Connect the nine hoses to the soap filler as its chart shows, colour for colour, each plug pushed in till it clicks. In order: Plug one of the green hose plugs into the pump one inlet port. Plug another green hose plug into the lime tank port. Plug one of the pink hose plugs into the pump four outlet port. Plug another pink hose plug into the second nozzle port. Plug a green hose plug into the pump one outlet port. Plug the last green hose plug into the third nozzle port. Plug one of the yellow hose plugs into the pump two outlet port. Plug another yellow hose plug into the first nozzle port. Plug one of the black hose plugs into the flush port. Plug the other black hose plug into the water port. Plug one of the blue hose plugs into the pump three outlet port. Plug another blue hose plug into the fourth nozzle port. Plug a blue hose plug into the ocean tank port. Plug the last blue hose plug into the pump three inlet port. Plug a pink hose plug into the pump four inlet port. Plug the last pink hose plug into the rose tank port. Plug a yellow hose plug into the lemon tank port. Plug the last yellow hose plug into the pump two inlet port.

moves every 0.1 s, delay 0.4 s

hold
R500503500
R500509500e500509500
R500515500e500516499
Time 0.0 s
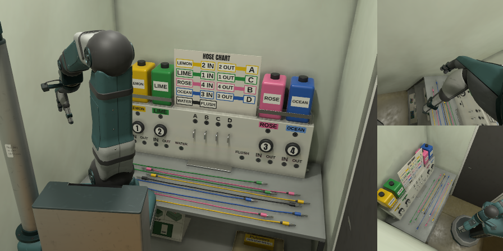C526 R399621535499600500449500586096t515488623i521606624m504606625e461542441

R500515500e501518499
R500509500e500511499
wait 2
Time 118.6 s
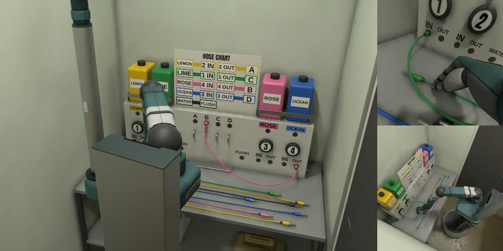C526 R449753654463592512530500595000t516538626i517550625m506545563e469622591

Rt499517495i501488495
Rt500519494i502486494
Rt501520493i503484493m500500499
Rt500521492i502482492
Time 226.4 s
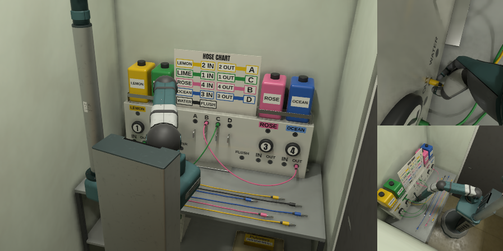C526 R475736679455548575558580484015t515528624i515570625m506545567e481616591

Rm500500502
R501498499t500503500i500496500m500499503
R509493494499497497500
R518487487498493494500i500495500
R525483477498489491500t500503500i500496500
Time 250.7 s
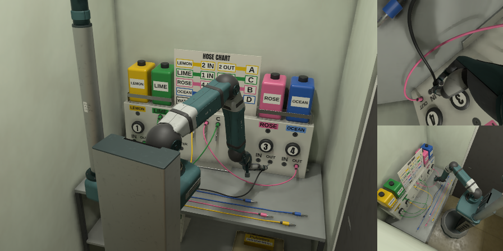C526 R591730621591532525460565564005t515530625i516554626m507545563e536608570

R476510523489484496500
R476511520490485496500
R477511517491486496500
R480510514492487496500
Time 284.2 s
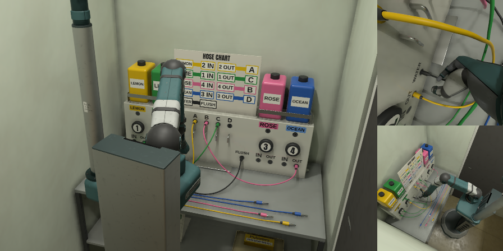C526 R487724657453553571567574489006t515532624i516562625m506543574e488596585

R530499454496477483500t501509497i502491497m500500499
R539502455495477482500t500502500i500498500m500500501
R544505457495478482500t501508497i501491497m500500499
R547507459494479482500t501515494i502485493m500500497
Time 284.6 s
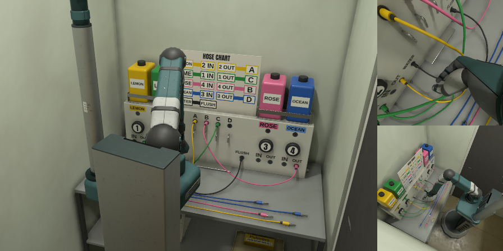C526 R489718638446564555579561506000t515536624i516558625m506543574e491585578

R549508461494479482500t500497501i500503501m500500501
R551508463494479482500t500498501i500502501m500500499
R552507465494478481500m500500498
R551507468494478480500t500504499i500496499
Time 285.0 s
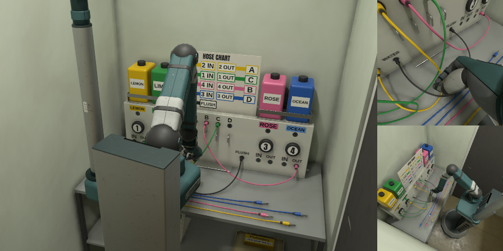C526 R506721620451580534586541530000t516542622i517552624m506543573e503582574

R549506471494478480500t501511496i502489496m500500497
R546506475494479480500t500498501i500502501m500500503
R545507479494479480500i499504501m500500502
R544509482494479479500i499504501m500500502
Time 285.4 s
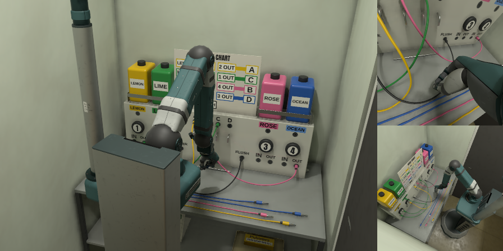C526 R527724606467593514582521553000t516540623i517553624m506543571e517583569

R544511483493480478500m500500502
R543514484493481478500
R542516485492482479500
R540518486492484480500
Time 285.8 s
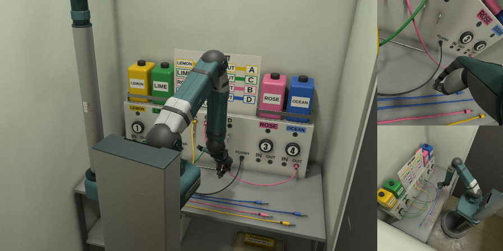C526 R546727597493600500566504575000t516539624i516555625m506543572e528586565

R537519486492485481500
R534519488492486482500
R530518490492488483500
R525518491493490485500
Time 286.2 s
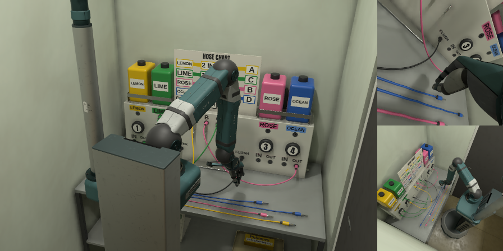C526 R564733591524597492545496589000t516538624i516556625m506543574e537595563

R520518492494491487500
R515517494495492488500
R511516496496494490500
R506512497498496493500
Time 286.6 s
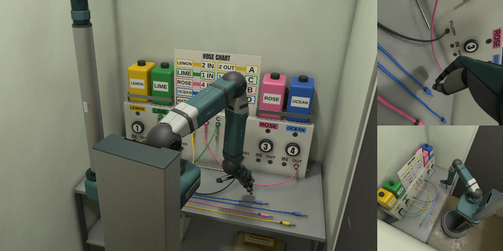C526 R578741587547587489528498596000t516538624i516556625m506543574e545606561

R503506499
hold
hold
hold
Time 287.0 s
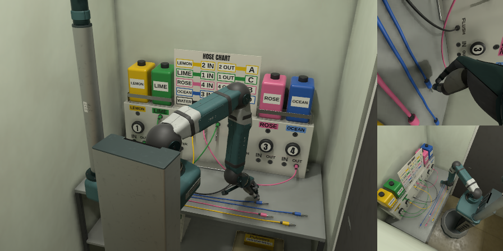C526 R583747586560579489519500598000t516538624i516556625m506543574e548615561

Rt500487500i499513500
R500501500
hold
R501502500500500501500
R501504500
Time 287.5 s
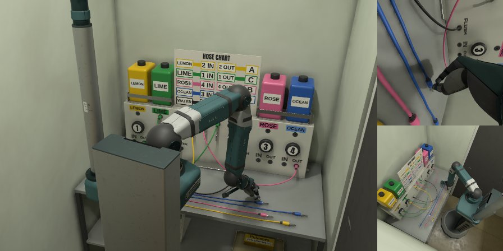C526 R584747586561579489519499598000t516536624i516558625m506543574e548615561

R500508500
R500509500
R500510500
R500510500
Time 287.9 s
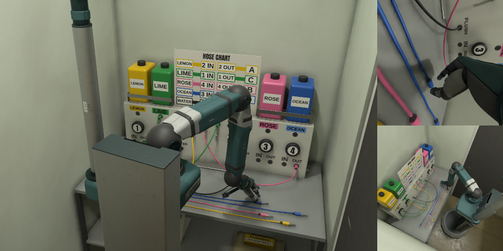C526 R584748586560579489519500598016t516526624i515569625m506543574e548616561

R500509500
R500506500500500501500
hold
hold
